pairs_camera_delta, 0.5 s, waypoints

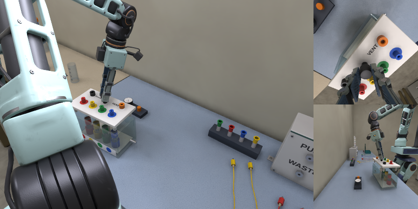R -185 -39 817, -29 82 49, 36 57 -74, 25. Base. Camera 1443, 2 -79 -62

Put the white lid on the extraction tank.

position x=+0 y=+8 z=+6 rotation rx=-0.1 ry=-0.1 rz=+0.1 grip=-24 | base forward=+0 left=+0 turn_left=+0.0
